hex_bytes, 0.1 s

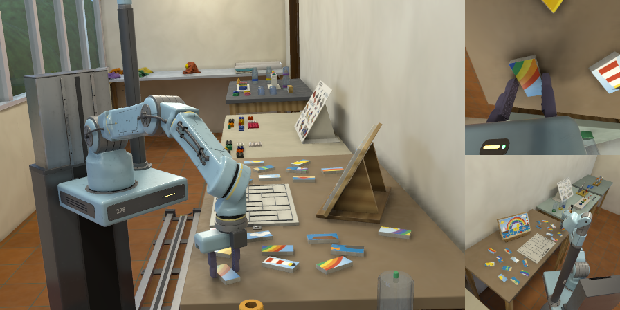R -21 513 1051, 0 100 1, 90 -1 43, 41. Base. Camera 532, -1 25 97, 100 4 0

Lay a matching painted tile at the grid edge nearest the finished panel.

8018058018008008009FD800800800
